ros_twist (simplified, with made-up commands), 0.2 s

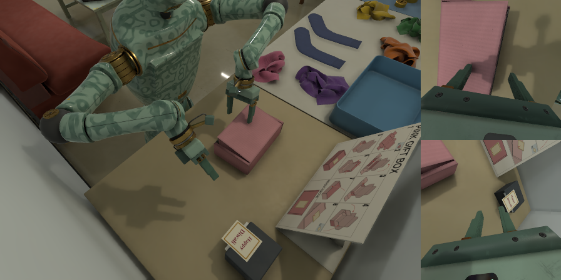R 626 -315 971, 66 3 -75, 73 -28 63, 35. L 528 -41 902, 15 -27 -95, -99 0 -15, 81. Base. Camera 847 -544 1597, -39 41 -82, 76 65 -3

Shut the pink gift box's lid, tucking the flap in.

right_twist: {linear: {x: 0.089, y: -0.167, z: -0.068}, angular: {x: -0.27, y: -1.28, z: 0.76}}
right_gripper: {position: 0.035}
left_twist: {linear: {x: -0.024, y: -0.003, z: -0.071}, angular: {x: 0.01, y: 0.52, z: 0.00}}
left_gripper: {position: 0.081}
cmd_vel: {linear: {x: 0.000, y: 0.000}, angular: {z: 0.00}}
